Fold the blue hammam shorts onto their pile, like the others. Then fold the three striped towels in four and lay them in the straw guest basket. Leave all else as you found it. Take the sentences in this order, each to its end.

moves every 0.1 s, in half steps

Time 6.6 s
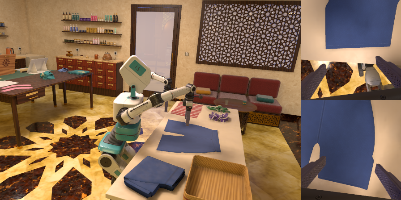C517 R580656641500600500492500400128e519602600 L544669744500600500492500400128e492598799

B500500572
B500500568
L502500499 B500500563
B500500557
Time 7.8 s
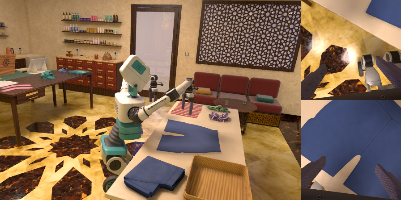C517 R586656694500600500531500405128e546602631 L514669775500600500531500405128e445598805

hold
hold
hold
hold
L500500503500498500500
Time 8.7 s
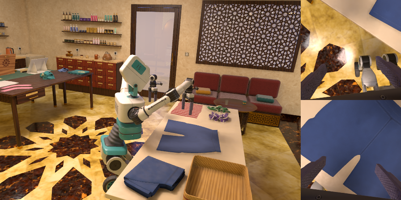C517 R586656693500600500531500405128e546602631 L513669777501600497538496407128e442600806

L485500520489478498500e466526514
L485502523484476499500e464528515
L483504522482474498500e462538519
L481508518480472499500e461546520
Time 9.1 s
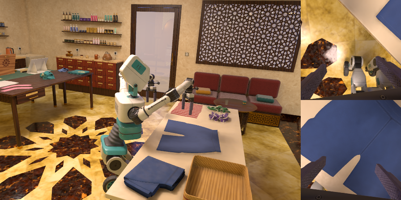C517 R586656693500600500531500405128e546602631 L509669782505599484556484419128e434608810

L479512515476470500500e462558522
L481516511472470502500e463566524
L485520503470472502500e469574522
L488524494466474504500e478582521
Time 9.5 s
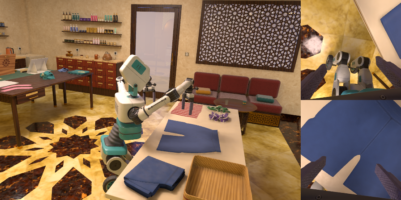C517 R586656693500600500531500405128e546602631 L505672784509594466570470436128e426622816

L490526483463476507500e487588519
L495528472463482509500
L501528460461488510500e510594517
L506526449460492513500e525602514
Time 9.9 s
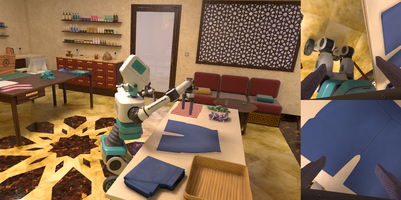C517 R586656693500600500531500405128e546602631 L505679776509579439581459459128e425643820

L511522439462498515500e537600508
L516516430464506515500e554596504
L524514427471514511500e575588499
L538514436482522498500e583566496
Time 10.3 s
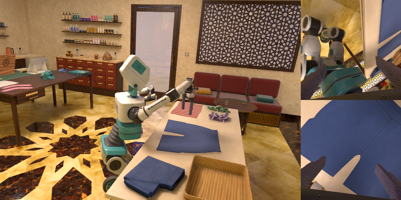C517 R586656693500600500531500405128e546602631 L508682763499564423584458465128e437664820

L551516454492526486500e580540495
L559518468501528477500e580518495
L561518472506528471500e579504493
L561516472511530470500e577492492
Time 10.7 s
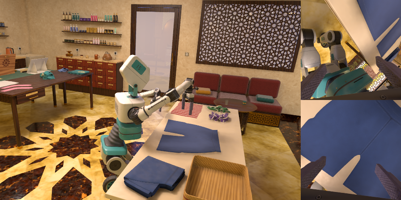C517 R586656693500600500531500405128e546602631 L520686755492563423567447449128e456669819

L559516473515532472500e576482490
L559514476518532473500e577472487
L557512477520532473500e573464485
L553510482524530475500e569456483
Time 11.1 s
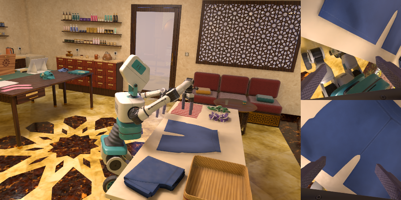C517 R586656693500600500531500405128e546602631 L534689748487576436537444426128e473664815

L551510489525530477500e565448481
L550506494527530479500e557448480
L547504501529528479500e554442476
L543500506531526481500e545440478
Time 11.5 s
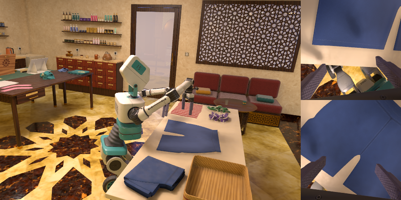C517 R586656693500600500531500405128e546602631 L544691747488589457510458410128e487652810

L542496512529524482500e539444475
L540492516528522485500e532444475
L537492521528518485500e527448476
L533488523528516488500e517448478
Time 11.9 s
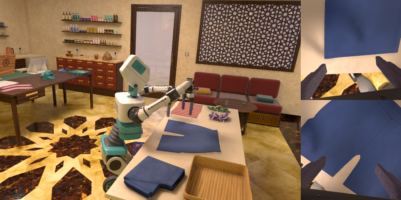C517 R586656693500600500531500405128e546602631 L553689751493597479491478403128e494640805

L529486524525514490500e518454477
L528484522521512492500e512458479
L522486521519512492500e508466484
L517486517515508494500e505472487
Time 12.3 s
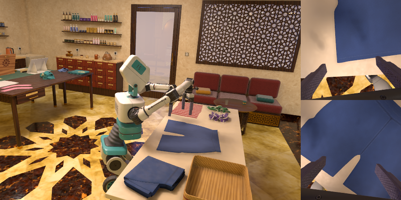C517 R586656693500600500531500405128e546602631 L558686755497600493482493402128e497631800

L513490515512506496500e505480489
L510492510508504497500e503486493
L505496504505502497500e500492497
Le499494498
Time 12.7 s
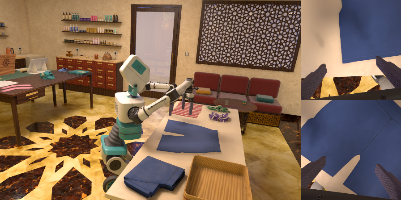C517 R586656693500600500531500405128e546602631 L560685757500600500478500402128e498627798

L500500500
hold
hold
R510502500500500497460 L500502500500500500460
R523504498501500494460 L500504500500500500460
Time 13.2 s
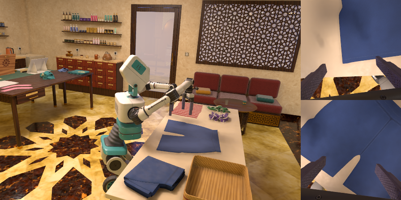C517 R586656693500600500531500405128e546602631 L560684758500600500478500402128e498627798

R545508498501502492460 L500506500500500500460
R564512497504504488460 L500510500
R580518500506504484460 L500514500500500500460
R592524501506504481467 L500516500500500500460
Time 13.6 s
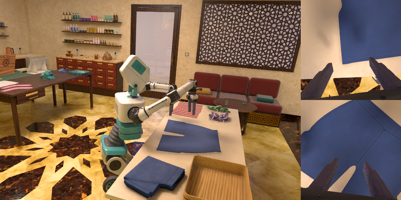C517 R600658693509600503529500404055e548605633 L560687757500600500478500402088e498628799

R593530503505504479500 L500516500500500500460
R591532504507504478500 L500516500498500501460
R588534507507504478500e511520512 L500514500498500501479
R585536509505504477500 L500514500
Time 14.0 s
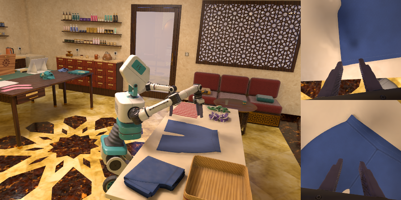C517 R620665693524597506526500403042e551611636 L560690757500600499478499402042e498629799

R581538514505504477500 L499516498
R578542516507504478500 L499516498
R573544517507506478500 L500516500
R570544519507506478500 L500516500
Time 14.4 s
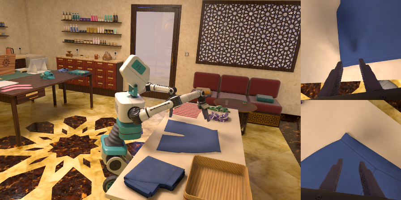C517 R636675696539592508522500402042e554618640 L560693757500600499478499402042e498631800

R565544523507504478500 L500514500
R562548525505504477500 L500514500
R558554527505504477500 L500516500
R552558529505504479500 L500516500
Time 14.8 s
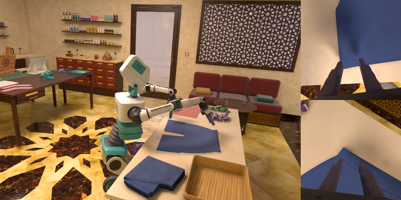C517 R649684700552585510519500402042e556627645 L560696757500600500478500402042e498633800

R546554527503504480500 L500514500
R536548523503502483500 L500510500
R523534518504500488500 L500506500
R512520511501500492500 L500504500
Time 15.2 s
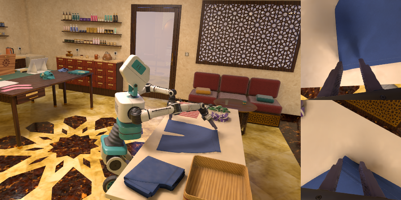C517 R658695705563577511517500401042e557636651 L560699757500600499478499402042e498634800

R505508507 L499502498
R502502503 L500502500501500502500
hold
hold
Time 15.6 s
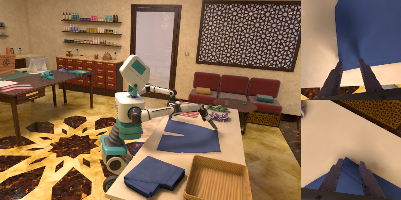C517 R659696706565575511517500401042e556637653 L560700757499600500478500402042e499634800

R500506500 L500504500
R500512500 L500508500
R500518500 L500514500
R500520500 L500518500
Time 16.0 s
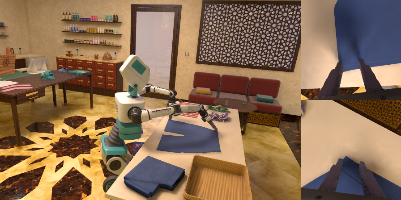C517 R659698706565575511517500401042e557638653 L560701757499600500478500402042e499635800

R500522500 L499518498
R500520500 L499516498
R500516500 L500514500
R500514500 L501512502
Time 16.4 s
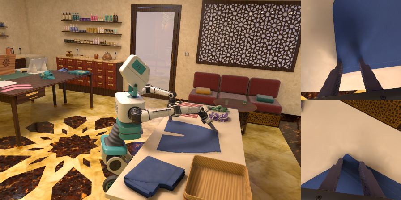C517 R659703706565575511517500401042e557640653 L560705757499600500478500402042e499637800

hold
L500502500
hold
hold
R500504500 L500502500
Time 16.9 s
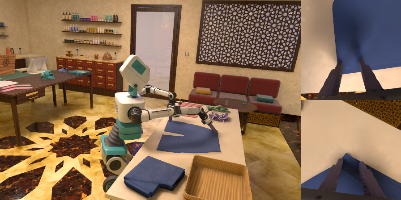C517 R659704706565575511517500401042e557641653 L560706757499600500478500402042e499637800

R500506500 L500506500
R500506500
hold
hold
R500504500501502502497 L500504500500500500497
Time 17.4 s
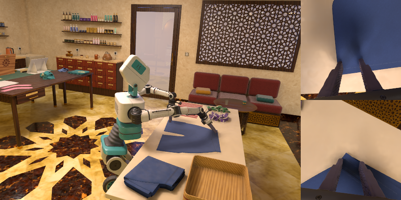C517 R659704706565575511517500401042e557641653 L560706757499600500478500402042e499637800

hold
R500504500500500500500
R500506500500500500508 L500504500500500500496
R500504500500500500497
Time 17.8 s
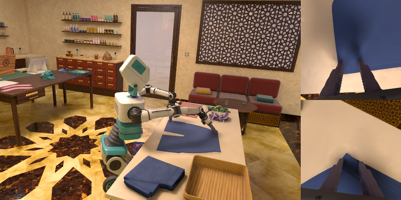C517 R659704706565575511516500401040e557641653 L560706757500600500478500402038e499637800

L500504500500500500497
hold
R500504500501500502508 L500504500500500500497
hold
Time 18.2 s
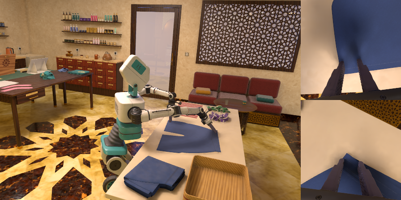C517 R659704706565575511517500401037e557641653 L560706757500600500478500402033e499637800

R500506500498500501497 L501504502500500500497
hold
L500504503501500502497
hold
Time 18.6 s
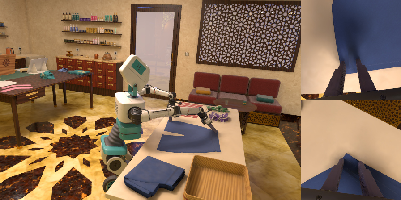C517 R659704706565575511517500401034e557641653 L560706757500600500478500402027e499637800

L500504500500500500497
R500504500501500502497
L500504500500498500497
R500504500500500500497
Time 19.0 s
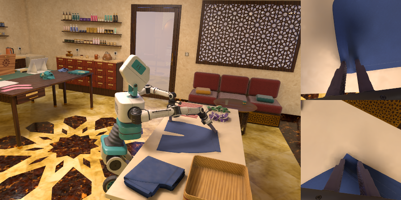C517 R659704706565575511517500401029e557641653 L560706757500600500479500402022e499637800

L500504500500500500497
R500504500500500500497
L500504500498500501497
R500506500501500502497
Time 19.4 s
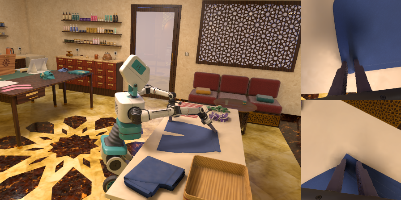C517 R659704706565575511517500401026e557641653 L560706757500600500479500402017e499637800

L499504498501500502497
R500504500498500501497
L500504500500500500497
R500506500500500500497
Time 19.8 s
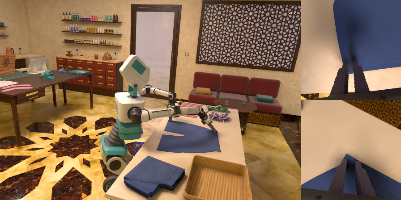C517 R659704706565575511517500401018e557641653 L560706757500600500479500402012e499637800

L500504500498500501497
R500504500501500502497
L499506498500500500497
R500506497500502500497
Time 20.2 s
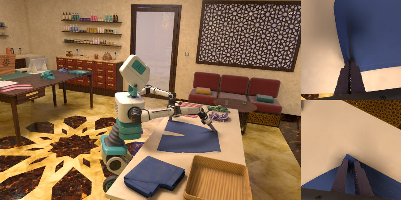C517 R659704706565575511517500401016e557641653 L560706757500600500479500402003e499637800

hold
R502506499498500501497
hold
R502506499501500502497
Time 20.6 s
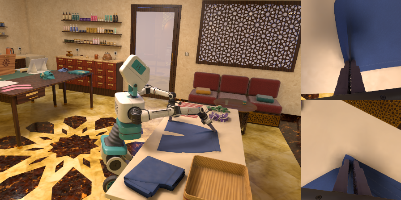C517 R659704706565575511517500401007e557641653 L560706757500600500479500402003e499637800

hold
R500506497500500500497
hold
hold
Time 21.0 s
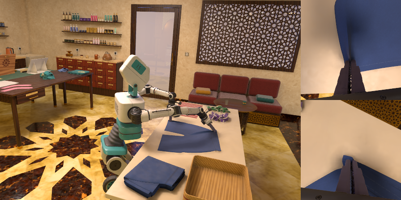C517 R659704706565575512517500401004e557640652 L560706757500600500479500402003e499637800

hold
R500502497 L500498500498500501497
R500498497500502503506 L500490500
R500490497502502503500 L499476498e500484497
R500480497504502502500 L499462496498500501506e499476496
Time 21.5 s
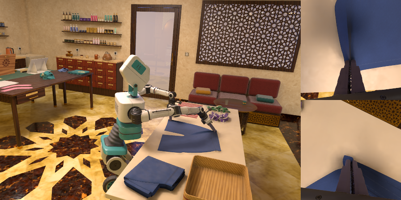C517 R659703706564576512516501401004e557640652 L560704757500600499479499402003e499636800

R500468497506502501500 L500450493
R498464497506502501500 L500440490498500501500
R497460495507502503500 L500434486498500501500
R498462490507502503500 L498430480498500501500
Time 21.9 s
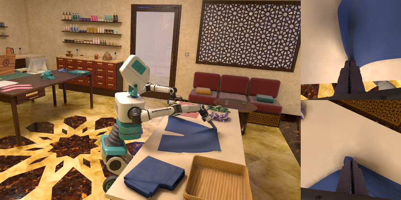C517 R658696705563576514515506401004e557635649 L560691755499600498479498402003e499631798

R498462487508502501500 L497432475496500501500
R498464484510504503500 L496434471
R497466482510504503500 L494438467498500501500e507466478
R495468479508502504500 L493440463498500501500e507464475
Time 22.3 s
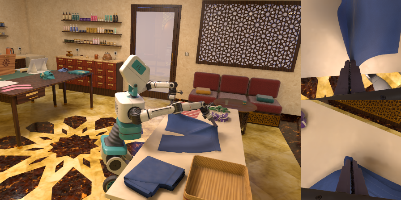C517 R658689702562576517512511401004e558630643 L559678749499600496479496402003e500624795

R495468476507502503500 L493440456496500501500e510468473
R496468473508504501500 L493442451
R495472472510504503500 L492446447496500501500
R495472469508502504500 L490450444
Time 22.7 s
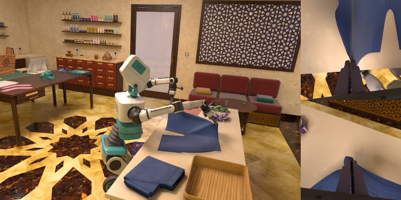C517 R656681696561576521510519402004e557625634 L557664738498600493479493403003e502618788

R494474467507502503500 L490452441
R491476467507502503500 L489456439498500501500
R492480464508502504500 L488460435496500501500
R493480463510504503500 L489464432496500501500e509474457
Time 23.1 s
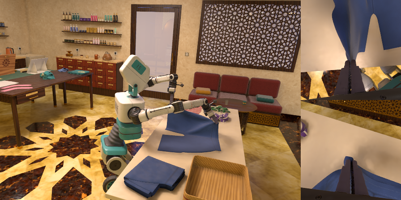C517 R655676689560576524508524403004e556622625 L555654725498600492479491403003e505612780

R493482463510504503500 L488468428496500501500e509474454
R492484461507502503500 L487472426496500501500e511480453
R491488460508502504500 L487478426e511484453
R491492460508502504500 L487482426496500501500e511486453
